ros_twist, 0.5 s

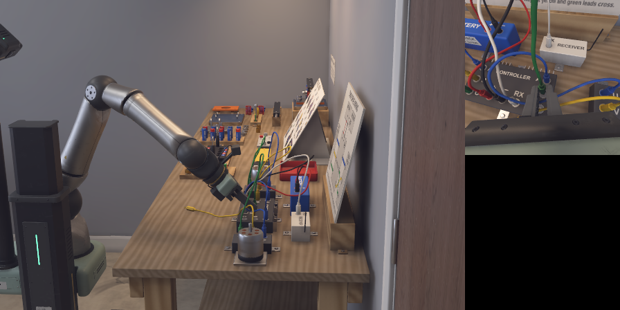R -125 -593 76, 22 -68 -70, -95 -31 0, 11. Base. Camera -1801 -705 670, 96 9 -26, 9 -100 -2

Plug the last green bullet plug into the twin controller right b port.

twist: {linear: {x: 0.002, y: -0.003, z: -0.017}, angular: {x: -0.02, y: 0.02, z: 0.00}}
gripper: {position: 0.000}
cmd_vel: {linear: {x: 0.000, y: 0.000}, angular: {z: 0.000}}
